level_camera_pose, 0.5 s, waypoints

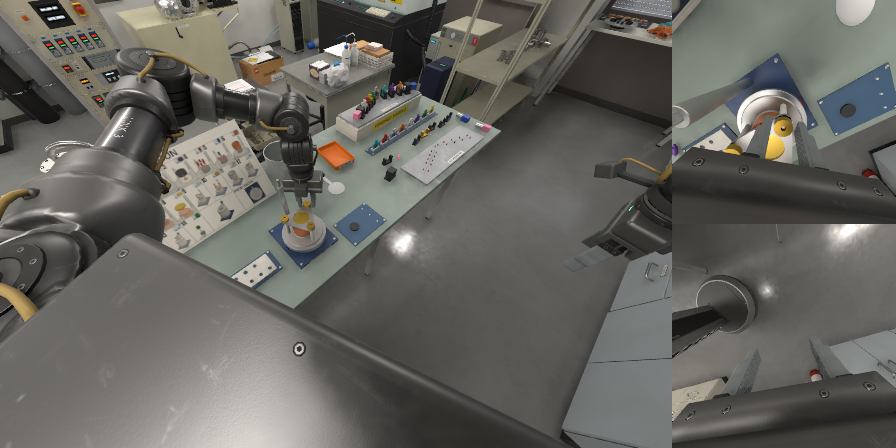R 460 372 191, 0 100 0, 80 0 60, 69. L -94 557 464, 0 100 0, 100 0 -4, 32. Base. Camera 1553, 0 82 57, 100 0 0
R615593298500600500580500560069 L477639366500600500600500496032 B500500500

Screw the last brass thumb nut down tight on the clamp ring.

L477639366501600501551499586032
